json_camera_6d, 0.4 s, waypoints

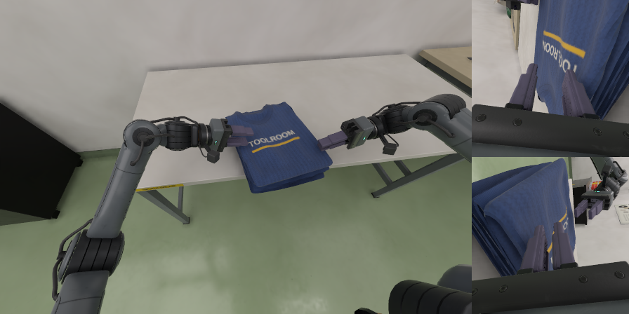R 280 -40 505, -92 34 19, -34 -46 -82, 12. L 33 -65 504, 90 -4 43, -33 59 74, 36. Base. Head -23 57. Camera 1317, 0 -54 -84
{"right": {"position": [0.280, -0.040, 0.505], "rotation": [0.193, 0.823, -0.534, -0.335, -0.456, -0.824], "gripper": 0.012}, "left": {"position": [0.033, -0.065, 0.504], "rotation": [0.281, 0.807, -0.519, -0.327, 0.590, 0.739], "gripper": 0.036}, "base": [0.000, 0.000, 0.000], "head": [-0.399, 0.999]}

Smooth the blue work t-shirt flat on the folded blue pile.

{"right": {"position": [0.279, -0.041, 0.517], "rotation": [0.184, 0.825, -0.535, -0.336, -0.459, -0.823], "gripper": 0.012}, "left": {"position": [0.030, -0.064, 0.516], "rotation": [0.297, 0.804, -0.516, -0.325, 0.593, 0.736], "gripper": 0.036}, "base": [0.000, 0.000, 0.000], "head": [-0.399, 0.999]}
